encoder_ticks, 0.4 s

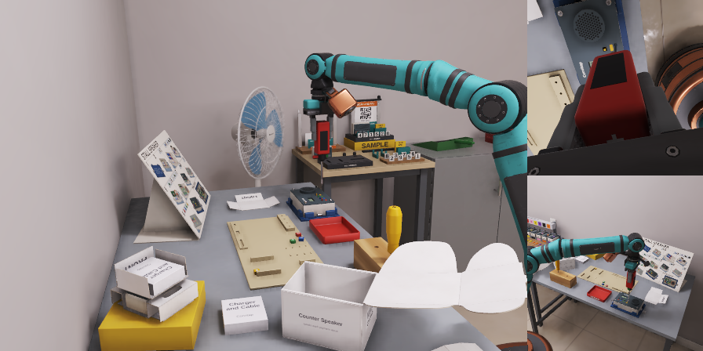R joints 60 17 68 0 96 -148, 439 -656 249, 0 1 -100, -100 4 0, 42. Camera 998 720 515, -24 -94 -26, -96 26 -4
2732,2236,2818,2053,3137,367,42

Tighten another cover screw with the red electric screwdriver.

2760,2304,2724,2051,3162,365,32
